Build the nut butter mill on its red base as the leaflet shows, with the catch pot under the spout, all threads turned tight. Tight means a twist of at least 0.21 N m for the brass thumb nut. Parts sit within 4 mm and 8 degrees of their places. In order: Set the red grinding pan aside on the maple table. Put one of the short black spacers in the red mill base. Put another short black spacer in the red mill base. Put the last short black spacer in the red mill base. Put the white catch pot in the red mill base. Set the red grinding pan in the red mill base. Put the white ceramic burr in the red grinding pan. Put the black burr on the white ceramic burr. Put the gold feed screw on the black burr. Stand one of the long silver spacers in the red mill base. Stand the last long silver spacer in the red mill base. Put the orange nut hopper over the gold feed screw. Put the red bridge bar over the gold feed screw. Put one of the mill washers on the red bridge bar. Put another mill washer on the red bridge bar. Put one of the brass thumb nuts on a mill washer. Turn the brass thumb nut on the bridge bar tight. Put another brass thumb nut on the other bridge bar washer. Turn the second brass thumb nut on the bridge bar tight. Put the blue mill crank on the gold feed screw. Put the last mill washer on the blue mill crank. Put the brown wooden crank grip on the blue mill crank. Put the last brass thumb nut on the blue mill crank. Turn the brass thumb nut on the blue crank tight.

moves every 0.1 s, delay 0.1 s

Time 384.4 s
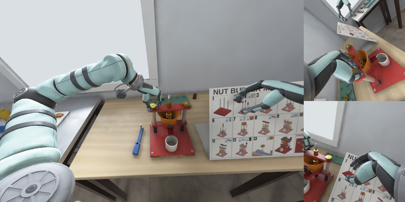C539 R559554308455586523516482597026t513520605i520559605m506559605e620538218 L493570330501600499401500485012t519474603i517452604m503447604e400543317 E528529

hold
Lt497486495i498507497m500505498
Lt499500500i499499500m499500500
Lt499501500i500499500m500499500
L498498503t499501500i500499500m500498500
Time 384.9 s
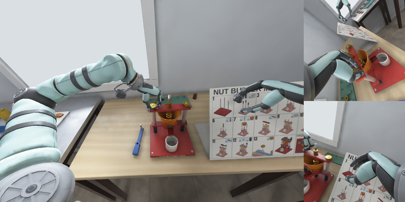C539 R559554308455586523516482597026t513520605i520559605m506559605e621538218 L493570330501600500401501486014t521475603i519452604m503446605e400543316 E528529

Lt498501500i500499500m500498500
Lt498502500i500498500m500497500
Lt494507500i500490500m500493500
Lt491508501i499488500m500495500
